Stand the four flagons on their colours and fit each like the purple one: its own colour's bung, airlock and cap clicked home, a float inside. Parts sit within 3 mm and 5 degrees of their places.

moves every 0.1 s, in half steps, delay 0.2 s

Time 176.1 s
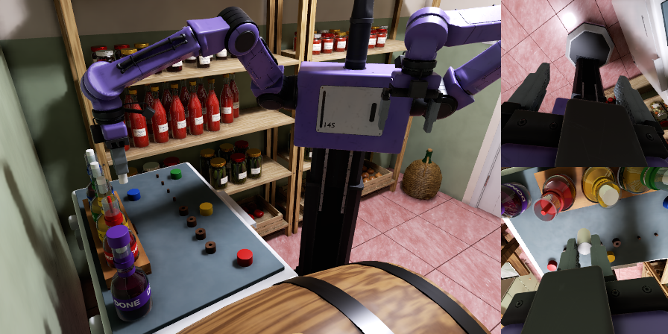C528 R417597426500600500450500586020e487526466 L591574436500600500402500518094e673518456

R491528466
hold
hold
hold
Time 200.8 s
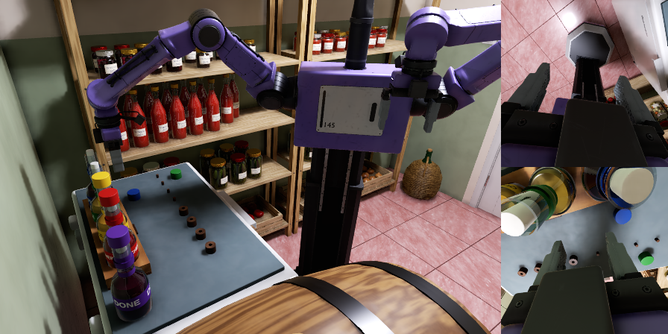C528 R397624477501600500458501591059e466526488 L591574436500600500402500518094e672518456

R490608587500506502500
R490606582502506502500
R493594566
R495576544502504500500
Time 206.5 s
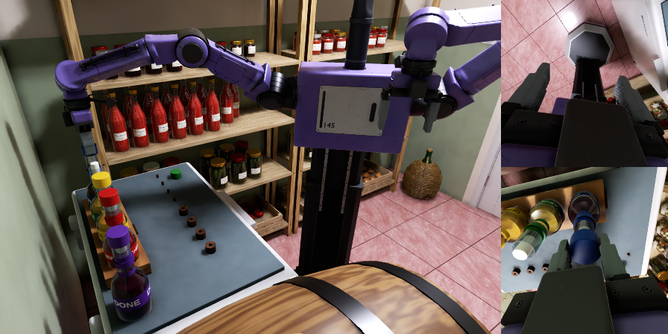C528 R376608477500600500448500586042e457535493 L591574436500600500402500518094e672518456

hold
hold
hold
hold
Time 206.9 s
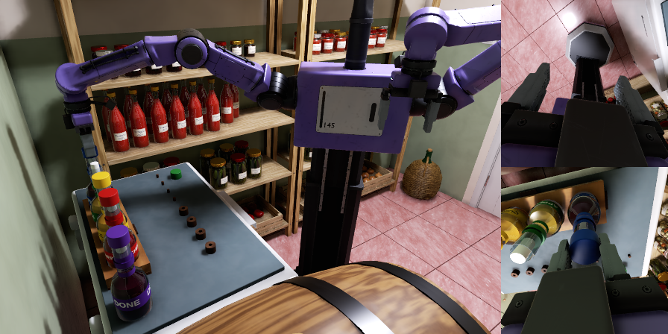C528 R376609477500600500448500586042e457536493 L591574436500600500402500518094e672518456

hold
R500510500
R502520500
R502528500
R500536500
R500536500
R498536502
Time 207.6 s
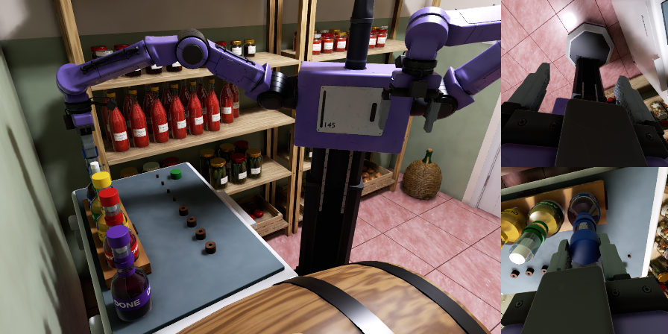C528 R377610477499600500448500586042e457536492 L592574436500600500402500518094e672518456

hold
hold
R498514502
R498498502
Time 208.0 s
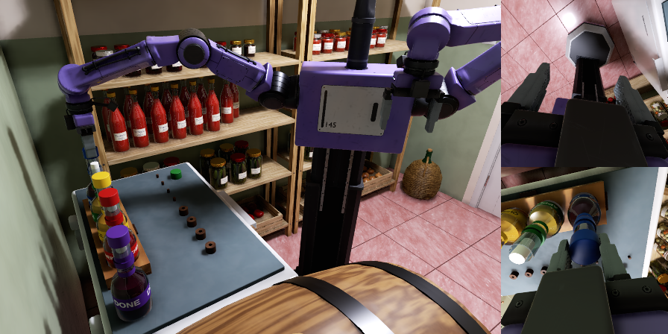C528 R377610477498600499448499585042e457536492 L592574436499600500402499518094e672518456

R498494502
hold
hold
hold
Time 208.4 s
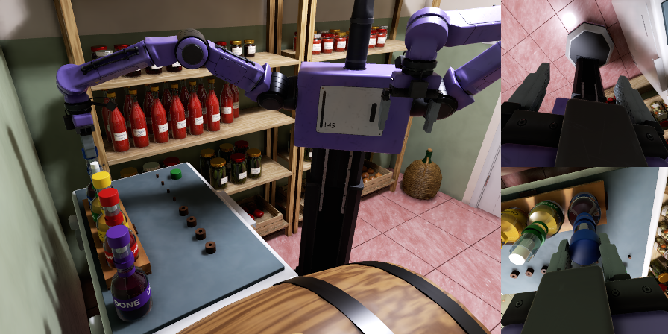C528 R376610477500600500448500586042e457536493 L590574436500600500402500518094e672518456

hold
hold
R502494500500500500518
hold
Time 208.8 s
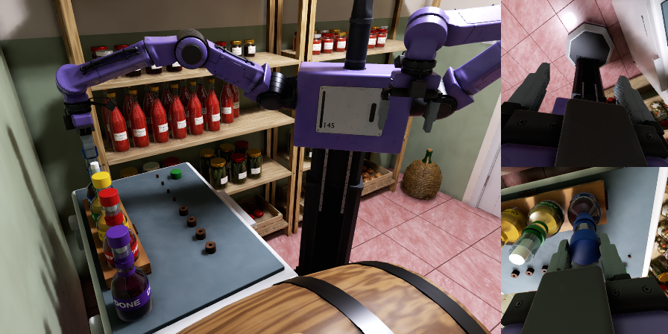C528 R376610477500600499448500586042e457536493 L591574436500600500402500518094e672518456

hold
hold
R500498500
R498480500
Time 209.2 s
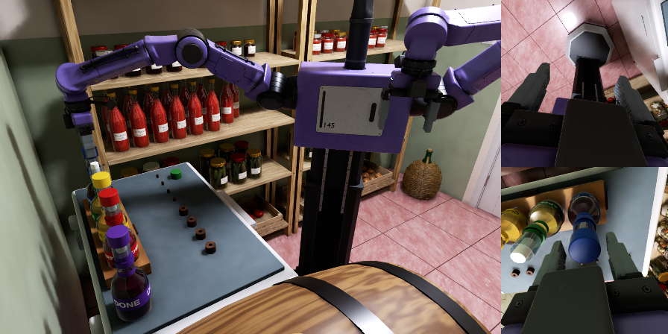C528 R376609477499600499448500586060e457536493 L591574436500600500402500518094e672518456

R502456502
R512428514500502500500
R527418531500504500500
R547446557500508500500e546432514
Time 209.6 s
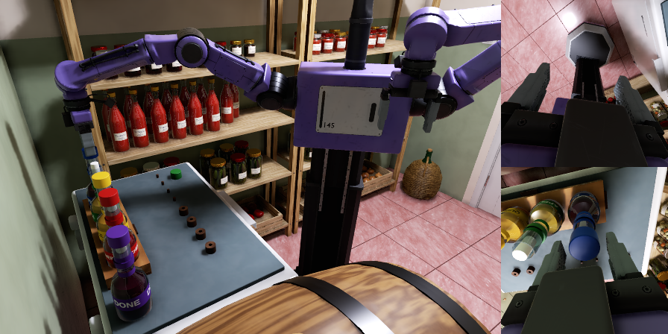C528 R376603477500600499449500586060e458533494 L591574436500600500402500518094e672518456

R564490580500510498500e555428511
R572538589500512498500e554442495
R570564589502510498500e544458493
R567580584502510498500e532474493
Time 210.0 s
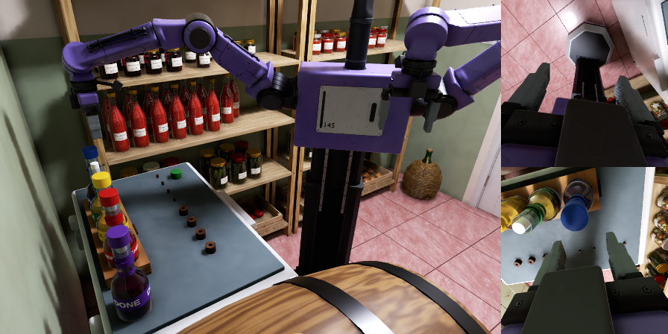C528 R386598488500600499453501588060e466522496 L591574436500600500402500518094e672518456

R563584582502510500500e520488487
R562586579500510500500e510494489
R562586581500510500500
R562586579500510500500
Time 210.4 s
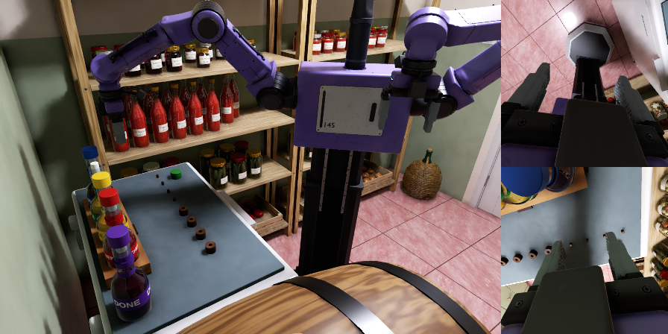C528 R395610501500600500458500591060e471519494 L591574436500600500402500518094e672518456

R564588580500510500500e488508510
R564588580500510498500e483514505
R564588580502510498500
R562586577502510500500e471522517
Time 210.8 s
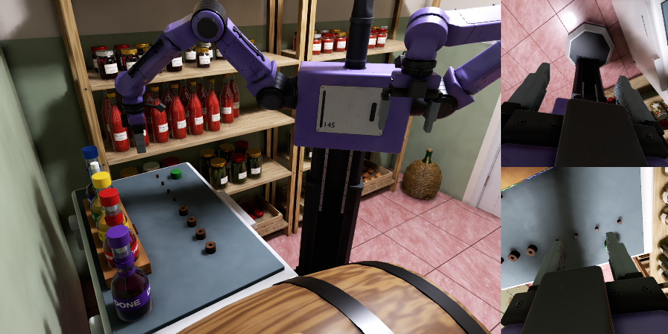C528 R407627516500600499464501593060e469519496 L591574436500600500402500518094e672518456

R562588577502510500500e467526525
R562588577500510500500e462534524
R559586575500508500500e459540528
R547578559500506500500e460542522
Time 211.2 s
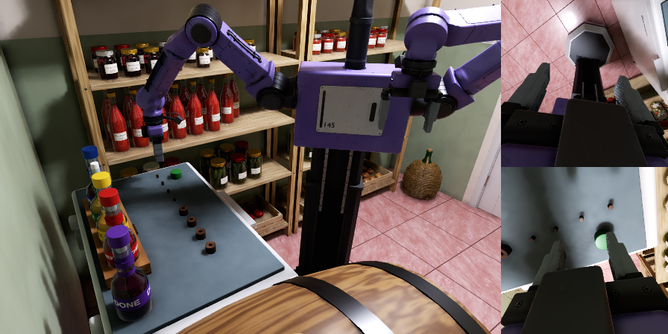C528 R418642529500600500469500595060e464524499 L591574436500600500402500518094e672518456

R532566540e467540515
R515542519502502500500
hold
R502504502500502500500
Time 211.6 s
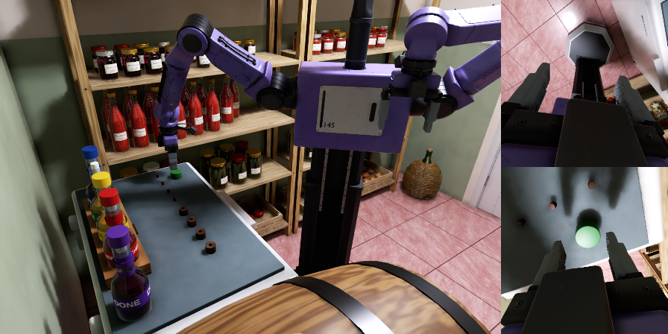C528 R424653537500600499472501596060e458530503 L591574436500600500402500518094e672518456

hold
hold
R498512500
R498528498
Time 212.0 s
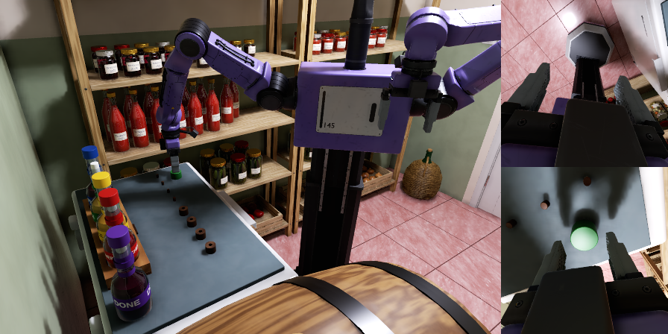C528 R424655537500600500473500596060e457531503 L591574436500600500402500518094e672518456

R498540498
R500542500500500500491
R500530500
R500520500
